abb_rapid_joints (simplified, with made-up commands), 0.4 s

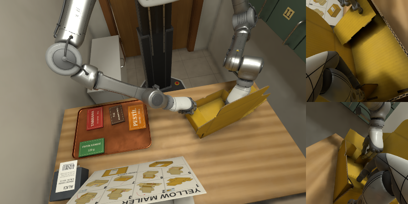R joints 47 46 -98 96 4 0 48, 504 -50 71, 6 25 -97, 25 93 26, 23, tips 15 29 134, 16 90 135, 7 47 80, -11 44 71. L joints 16 28 -40 102 25 -64 -25, 575 180 60, 22 31 -92, -43 88 20, 0, tips 17 -42 133, 18 -55 135, 7 -48 68, -11 -47 60. Torso joints 867. Base. Camera 807 -281 751, -52 11 -85, 32 94 -7
T_ROB_R: MoveAbsJ [47.5,46.2,-97.5,96.0,3.7,-0.4,48.5], v10, fine, tool0;
T_ROB_R: g_MoveTo 23.3;
T_ROB_R: Set_thumb [15.0,28.8,134.1];
T_ROB_R: Set_index [15.9,89.5,135.0];
T_ROB_R: Set_middle [6.7,47.1,80.4];
T_ROB_R: Set_ring [-10.8,43.6,71.2];
T_ROB_L: MoveAbsJ [16.4,28.5,-40.3,101.6,24.8,-64.0,-24.8], v10, fine, tool0;
T_ROB_L: g_MoveTo 0.0;
T_ROB_L: Set_thumb [17.2,-42.0,133.4];
T_ROB_L: Set_index [18.0,-55.0,135.3];
T_ROB_L: Set_middle [6.5,-48.4,67.7];
T_ROB_L: Set_ring [-11.5,-46.6,60.4];
Set_torso [866.6];
Set_base [0.0,0.0,0.0];

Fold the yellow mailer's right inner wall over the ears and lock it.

T_ROB_R: MoveAbsJ [49.0,45.4,-98.9,96.1,4.2,-1.9,49.2], v20, fine, tool0;
T_ROB_R: g_MoveTo 11.9;
T_ROB_R: Set_thumb [15.7,35.8,133.1];
T_ROB_R: Set_index [17.2,79.3,135.1];
T_ROB_R: Set_middle [6.7,47.1,77.4];
T_ROB_R: Set_ring [-10.8,43.6,68.7];
T_ROB_L: MoveAbsJ [16.5,28.4,-40.5,101.4,24.9,-64.0,-24.9], v10, fine, tool0;
T_ROB_L: Set_thumb [15.2,-77.0,114.3];
T_ROB_L: Set_index [24.0,-25.1,118.3];
T_ROB_L: Set_middle [6.5,-48.4,67.6];
Set_base [0.0,-0.1,0.0];
